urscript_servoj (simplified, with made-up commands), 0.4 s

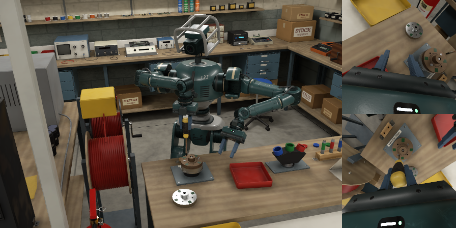R joints 108 0 -92 66 -73 95 68, 484 55 273, 0 0 -100, 4 100 0, 29. L joints 88 74 -98 127 -129 48 48, 487 250 159, 67 -23 -71, -32 -95 0, 50. Torso joints 459. Base. Camera 1789 441 962, -86 -30 -42, -32 95 -3
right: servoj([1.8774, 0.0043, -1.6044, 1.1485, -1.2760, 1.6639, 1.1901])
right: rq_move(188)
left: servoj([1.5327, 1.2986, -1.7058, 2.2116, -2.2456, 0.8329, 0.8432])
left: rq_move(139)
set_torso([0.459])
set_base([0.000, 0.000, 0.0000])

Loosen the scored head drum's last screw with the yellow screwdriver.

right: servoj([1.9169, 0.0144, -1.6755, 1.1496, -1.2168, 1.6219, 2.1030])
right: rq_move(255)
set_base([0.000, 0.000, -0.0002])
